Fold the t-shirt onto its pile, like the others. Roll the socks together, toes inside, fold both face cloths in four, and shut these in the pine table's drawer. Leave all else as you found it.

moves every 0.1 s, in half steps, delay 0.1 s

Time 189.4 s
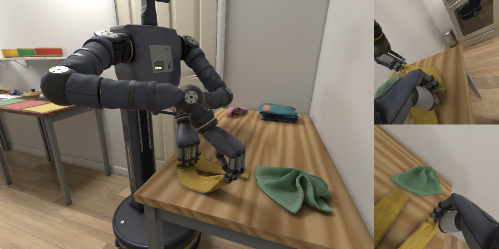C519 R522574367499600500591501458000t514552620i523554625m503554625r487549622l472550609e421515374 L491587405500600497489503599000t517452619i522439625m504444624r488445622l472442609e539548494

hold
Lt501481490m500506497
hold
Li498519493
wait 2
L502500501m501506498r500501500l500501500
L502494501
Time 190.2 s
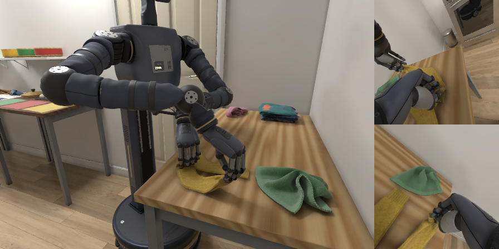C519 R522574367499600500591501458000t514552620i523554625m503554625r487549622l472550609e421515374 L491587405500600497489503599000t517452620i523440626m503446623r488446622l472444609e539548494

L500488500501500498500t502481490i497520492
L499482502501500498500t502480490m501506497r500501500
L500480503501498498500
L500480503l500501500
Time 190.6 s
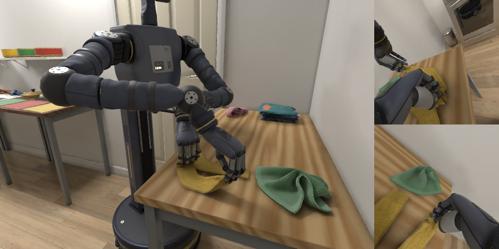C519 R522574367499600501591501458000t514552620i523554625m503554625r487549622l472550609e421515374 L492585405501600498489502599000t517451620i521439626m504446624r488447622l472445609e540547493

R502498504 L498478506t502480489i499521492
R504496508 L496474509m501507497
R504494511498500499500 L495472514502498501500r500501500
R503494510 L495470514
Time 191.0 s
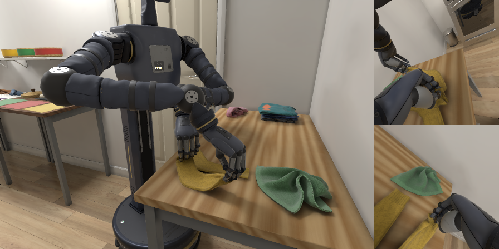C519 R523574367499600501591501458000t514552620i523554625m503554625r487549622l472550609e421515374 L491580406501600498488502599000t517451620i522439626m504446624r488448622l472446609e540546492

R503494510 L495472514501498498500i497522492
R503496510500502497500 L496474512m500508496
L497484508i498522491
R499500502500500500500 Lt502479489l501501500
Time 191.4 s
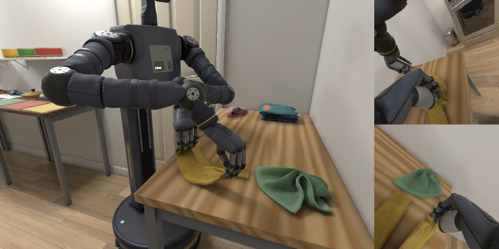C519 R524572369500600500591500458000t514552620i523554625m503554625r487549622l472550609e421516374 L490574409501600499486502599000t517451620i520439627m504446625r488449622l472446609e541545492

hold
hold
Li499523491r500501500
hold
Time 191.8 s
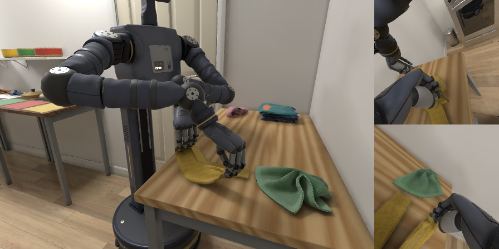C519 R524572370500600500591500458000t514552620i523554625m503554625r487549622l472550609e421516374 L490573410501600499486501599000t518450621i521438627m504447624r488449622l473447609e541544492

Lt501479488l500501500
Li494522491m500507497
hold
hold
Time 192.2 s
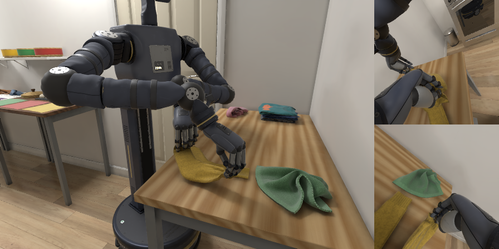C519 R523572370500600500591500458000t514552620i523554625m503554625r487549622l472550609e421516374 L490573410501600499486501599000t519450620i526440627m504448624r488450622l473448609e541544492

hold
Li498524490
hold
hold
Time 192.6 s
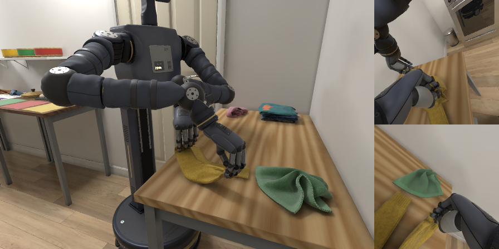C519 R523572370500600500591500458000t514552620i523554625m503554625r487549622l472550609e421516374 L490573410501600499486501599000t517449620i523439627m503449624r488450622l473448609e541544492

Lr500501500
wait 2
R503492512 L501492508499498502500
R506486522 L500484517
R505482526500498500500 L499482519
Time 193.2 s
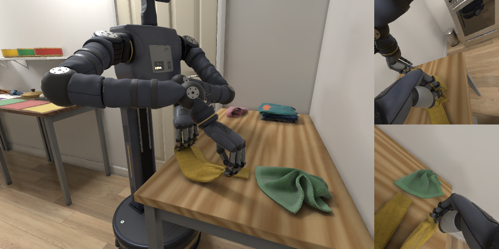C519 R524571371500600500591500458000t514552620i523554625m503554625r487549622l472550609e421516374 L490572411501600498485502599000t518450620i524439627m503449624r488451622l473448609e541545492

R504482525 L499484519502498501500
R504484525 L499484519e510492500
R504484525 L499482519e510492500
R505484526500498500500 L500482520502500501500
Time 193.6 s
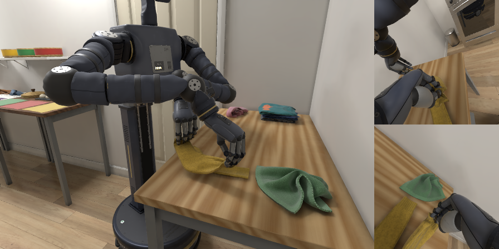C519 R525568377500600500591500459000t514552620i523554625m503554625r487549622l472550609e423515374 L490568415500600499485501599000t518450620i524439627m503449624r488451622l473448609e543544493

R507486525 L500484520502498501500
R509494524500498500500 L507494518504498501500
R513504520 L511504516507498500500
R514512518500498497500 L514510515507500500500
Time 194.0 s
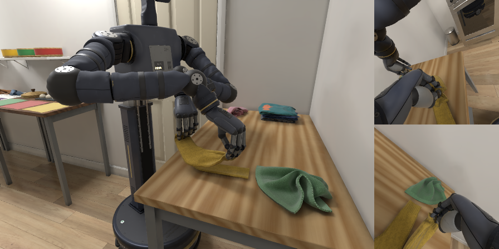C519 R527565382500600500592500460000t514552620i523554625m503554625r487549622l472550609e425515374 L491566419499600501483499599000t518450620i524439627m503449624r488451622l473448609e544544494

R516512519e513504502 L515510516506500502500
R516510519 L514510518506498502500
R516506519500500497500 L514510518507498500500
R513510520 L515510516507500500500
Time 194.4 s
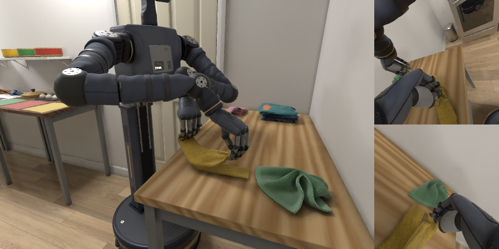C519 R530568386502600499592498460000t514552620i523554625m503554625r487549622l472550609e428516374 L494568423498600506483494598000t518450620i524439627m503449624r488451622l473448609e546544497

R514510518500498497500 L514510515507500500500
R512514514498498499500 L512512514506498502500
R510516513 L510516513506498502500
R510518510 L510516510
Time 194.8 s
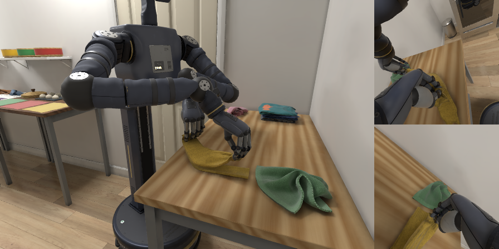C519 R533571390503600499592497461000t514552620i523554625m503554625r487549622l472550609e431519375 L497571426497599511482489598000t518450620i524439627m503449624r488451622l473448609e548545500

R510518510 L510516510504500501500
R512518511500498500500 L510516510504498501500
R510518510 L510518510504498501500
R510518510 L509518512504500501500
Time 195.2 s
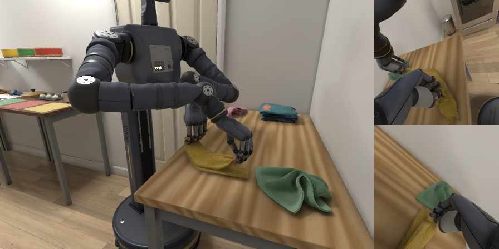C519 R535575392503600499592497462000t514552620i523553625m503554625r487549622l472550609e434521377 L499574429497599514481486597000t518450620i524439627m503449624r488451622l473448609e549546503

R509518512 L509516512504500501500
R507518508500498500500 L508516506
R505518504 L504518501498500499500
R503518502500500503500 L501518498
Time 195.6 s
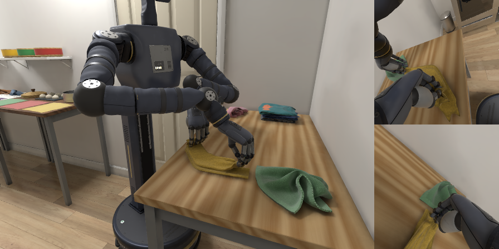C519 R537579394503600499593497463000t514552620i523553625m503554625r487549622l472550609e436524378 L501578430496599516481483597000t518450620i524439627m503449624r488451622l473448609e549547505

R503520502 L501518498496500499500
R504520501502500504500 L503518500
R503518502 L503516500497500500500
R502510501 L501510498
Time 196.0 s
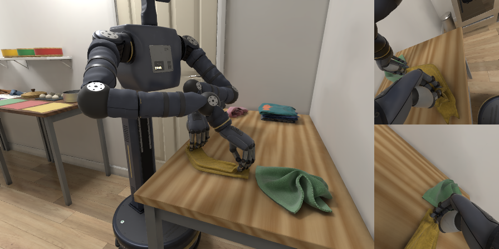C519 R538583394500600500593500463000t514552620i523553625m503554625r487549622l472550609e438526379 L501582430497599514481486597000t518450620i524439627m503449624r488451622l473448609e549548508

hold
hold
hold
Rt504516491i497484493m502492496 L500498503498500499500t501482491i496522492m501505498r500499500
R503498500t503504498i497492496m502497497r500504500l500504500 L499498504t499495498i496514495m501500500r500495500l499496500
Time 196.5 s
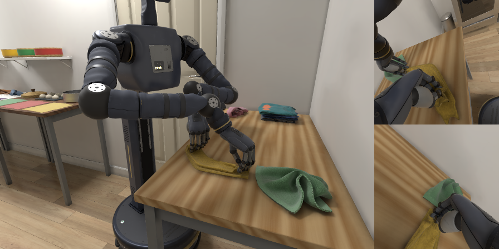C519 R538584394500600500593500463000t514552620i523553625m503554625r487549622l472550609e438526380 L501583430497599513481486597000t518450620i524439627m503449624r488451622l473448609e549549509

R504498498t501489503i498502499m501503499r500510500l500507500 Lt497510503i497505498m501494501r500493500l500494500
R504498498t500484505i498504500m500503500r500510500l500507500 L499500504498498499500t497515503i497503498m500493501r500492500l500493500
R504500498t501477506i499508500m501506500l500507500 L499500504t497521504i497500498m500488501r500492500l500491500
Rt503475507i498509501r500505500l500507500 L499500504497500500500t497517503i498499499m500492501r500495500l500494500
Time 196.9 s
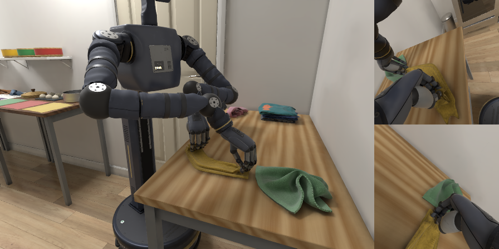C519 R539584394500600500593500463000t513551619i522555625m503558626r487556622l472556609e439526380 L501583431498599512480488597000t517456622i522441626m504445625r488444621l472443609e549549509

R503500500t501486502i499508500m500506500r500506500l500507500 L499500504t499510501i499494500m500493500r500493500l500493500
R504498498t500497500i500503500m500503500l500506500 L499500504498500499500t500503500l500495500
Rt500499499i500504500m500504500r500506500l500507500 L499500504498500499500t501502499i501494500m500496500r500494500l500494500
R501500498t500500499i500502500 L499500504r500496500
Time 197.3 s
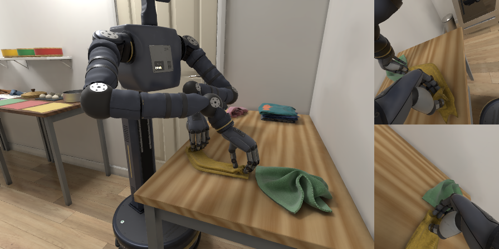C519 R539584394500600500593500463022t515527625i521564625m504564625r487563622l472564609e439526380 L501583431498599511480489597021t514472625i520437625m504436625r488436621l472435609e549549510

R501500498t500497499i500504500m500505500r500505500l500505500 L499498504498500499500t500504500i501496500m500496500r500495500l500495500
R503500500m500503500 L499498504t500504500i500496500m500496500r500496500l500496500
R504498498t500495500i500505500m500505500r500505500l500505500 L499500504497500500500t500505500i500496500m500496500r500496500l500496500
R504498498 L498500506t500503500l500497500
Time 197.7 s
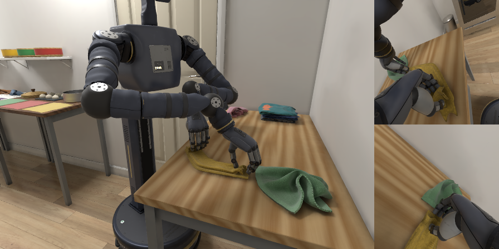C519 R540584393500600500593500463027t515526624i521568625m504568625r487569622l472570609e440526380 L501583432499600510480490598028t515475624i521432625m504431625r488431621l472429609e549550511

R507498498498500499500e507494498 L499500512e506498505
R511500496498500496500t500499500 L497498518e508496506
R512498494499500494500 L496498519
R512498494499500494500 L496498519503500500500
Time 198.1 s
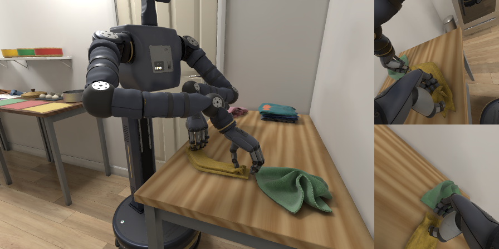C519 R542583392502600499593498463034t515522624i521571625m504572625r487572622l472574609e441525380 L500583435498600508480491598034t515478624i521429625m504429625r488428621l472426609e551549513

R514498495496500495500 L496500519
R514498495496500495500 L497500520
R514498495499500494500 L497498520
R510496493499500494500 L496496519
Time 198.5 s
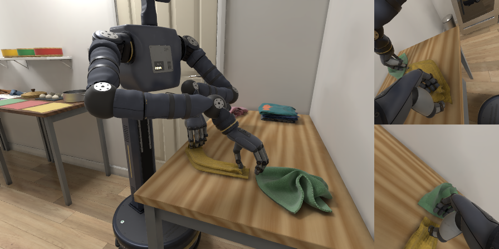C519 R545583391505600498593494463034t515522624i521571625m504572625r487572622l472574609e442526380 L499583439498600510480490598034t515478624i521429625m504429625r488428621l472426609e551550515

R500484487498496496500 L495492516496500499500
R487472480498492499500 L498484513491500498500
R482464477500488500500 L497480510488500499500
R482464477500488500500 L499480512488500499500
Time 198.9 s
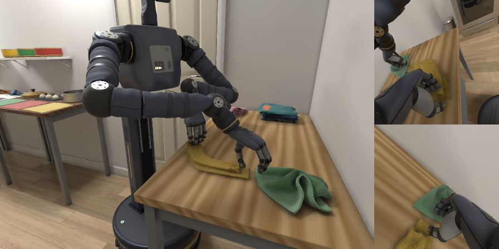C519 R545580388508600497594491466034t515522624i521571625m504572625r487572622l472574609e440524379 L499581442499600506480494598034t515478624i521429625m504429625r488428621l472426609e552550518

R484466478500488500500 L499480512488500496500
R484466478500488500500 L497480510488500496500
R482464477500490500500 L497480510488500499500
R481466476500490500500 L499482512488500499500
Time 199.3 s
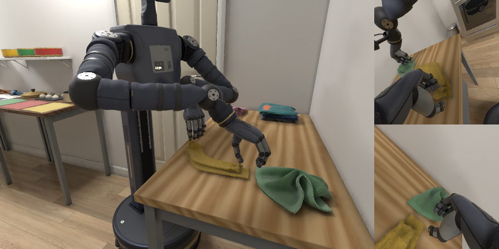C519 R541572383509600497596491475034t515522624i521571625m504572625r487572622l472574609e434519376 L498576444501600497480503598034t515478624i521429625m504429625r488428621l472426609e552550521

R465474469502486501500 L500490507
R451480462502486501500e445468487 L499496502498500499500
R442484457500486500500
R441486456500484500500
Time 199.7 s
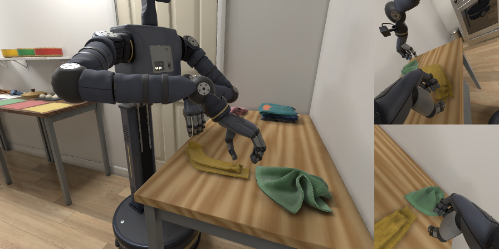C519 R534566377508600499598491484034t515522624i521571625m504572625r487572622l472574609e426513373 L498574446502600491480509598034t515478624i521429625m504429625r488428621l472426609e553551524

R441486459500484500500
R449486462500486500500 L502500501
R469490477
R489498492
